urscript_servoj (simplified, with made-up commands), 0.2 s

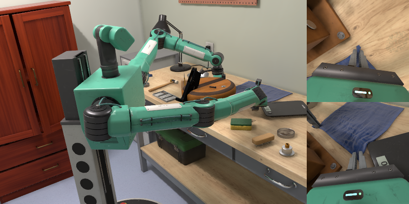R joints 83 -22 -95 31 -48 44 -57, 674 368 838, 1 81 -59, 100 -2 0, 8. L joints -23 110 5 99 107 -69 11, 490 576 836, 0 -1 -100, 0 100 -1, 9. Torso joints 494. Camera 521 -1220 1536, -22 90 -38, 98 19 -11
right: servoj([1.4504, -0.3793, -1.6610, 0.5374, -0.8341, 0.7711, -0.9998])
right: rq_move(237)
left: servoj([-0.3966, 1.9222, 0.0833, 1.7338, 1.8669, -1.1966, 0.1917])
left: rq_move(235)
set_torso([0.494])

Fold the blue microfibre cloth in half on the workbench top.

right: servoj([1.4497, -0.3820, -1.6602, 0.5315, -0.8335, 0.7746, -1.0018])
right: rq_move(249)
left: servoj([-0.3999, 1.9207, 0.0838, 1.7311, 1.8672, -1.1957, 0.1887])
left: rq_move(247)
